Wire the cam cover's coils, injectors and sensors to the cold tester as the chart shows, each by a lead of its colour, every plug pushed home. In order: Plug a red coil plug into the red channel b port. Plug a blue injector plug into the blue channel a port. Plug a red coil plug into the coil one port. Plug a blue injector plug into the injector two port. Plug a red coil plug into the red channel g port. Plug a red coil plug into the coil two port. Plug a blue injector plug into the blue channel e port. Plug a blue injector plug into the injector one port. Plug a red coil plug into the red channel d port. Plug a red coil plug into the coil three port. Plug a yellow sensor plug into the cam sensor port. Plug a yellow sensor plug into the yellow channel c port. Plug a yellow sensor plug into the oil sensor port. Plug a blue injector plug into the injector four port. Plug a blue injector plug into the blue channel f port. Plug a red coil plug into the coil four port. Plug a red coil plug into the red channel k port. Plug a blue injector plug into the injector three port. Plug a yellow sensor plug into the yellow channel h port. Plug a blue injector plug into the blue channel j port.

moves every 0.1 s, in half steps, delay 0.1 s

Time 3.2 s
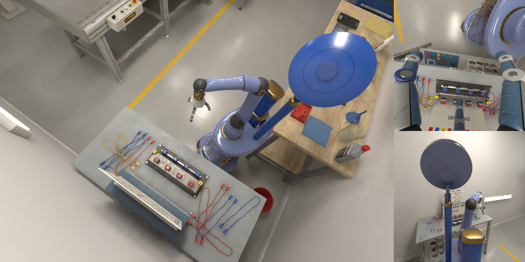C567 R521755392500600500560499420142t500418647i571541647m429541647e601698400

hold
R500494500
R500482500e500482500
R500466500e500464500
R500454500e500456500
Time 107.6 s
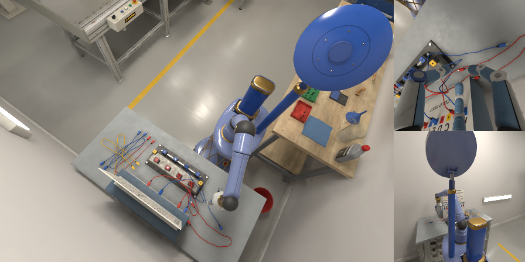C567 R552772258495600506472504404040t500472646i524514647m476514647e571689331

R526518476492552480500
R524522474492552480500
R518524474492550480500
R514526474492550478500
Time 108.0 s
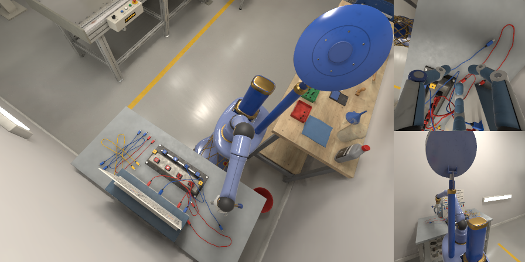C567 R558776253511599499437506422040t500472646i524514647m476514647e570691329

R510528476494550478500
R506518484496534486500
R502506494
hold
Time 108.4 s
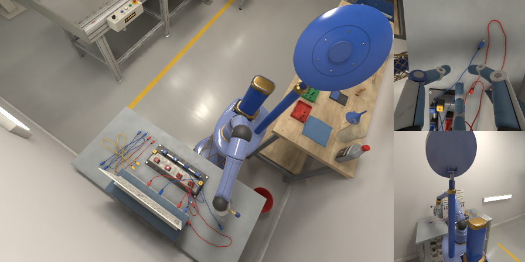C567 R561781247523597489416514447040t500472646i524514647m476514647e568693327

R500500500498500500500
hold
hold
R500512490498522490500e484506498
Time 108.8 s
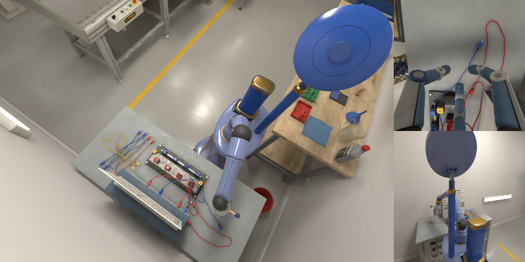C567 R561781247523597488416513448040t500472646i524514647m476514647e568692327

R500528478498542480500
R498534474498550476500
R498534474496550476500
R496534476496550474500
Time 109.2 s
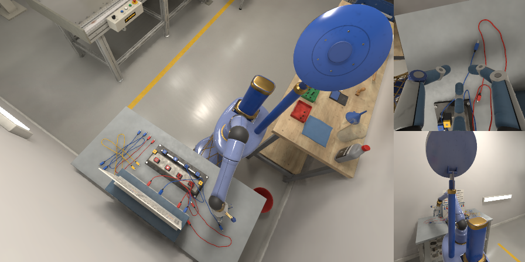C567 R562786243530593481408524470040t500472646i524514647m476514647e564695326

R496536476498550474500
R496536476498550474500
R498536478498550472500
R496536478498550472500
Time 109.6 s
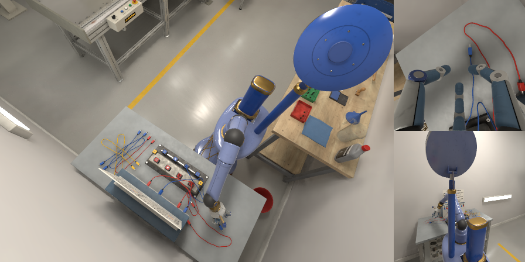C567 R562793237538586467409542505040t500472646i524514647m476514647e560698324

R496538478500550470500
R500538480500548470500
R500540482500548470500
R500538484498546470500
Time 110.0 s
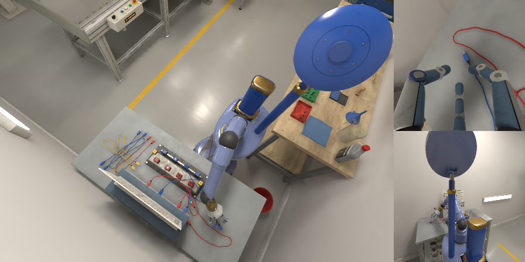C567 R561801232541578453428560536040t500472646i524514647m476514647e554702322

R500536484498542472500
R502532488500534476500
R504530490500526482500
R504534490500516488500
